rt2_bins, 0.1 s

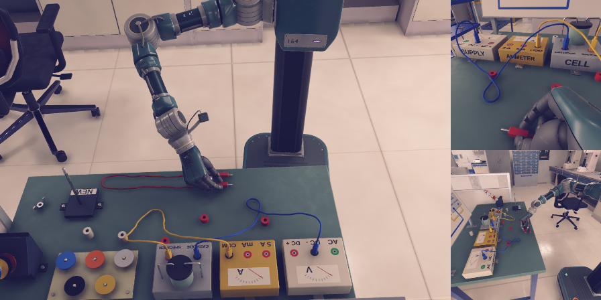R 547 -225 16, -4 61 -79, 100 7 0, 0, tips 15 36 124, 16 57 125, 7 44 69, -10 40 60, -21 40 55. Base. Camera 1321 -95 1039, -66 -9 -75, -9 100 -4

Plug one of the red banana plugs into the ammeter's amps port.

0 129 129 135 122 125 129 255 128 128 128 128 128 128 128 128 127 128 128 127 128 128 128 128 128 128
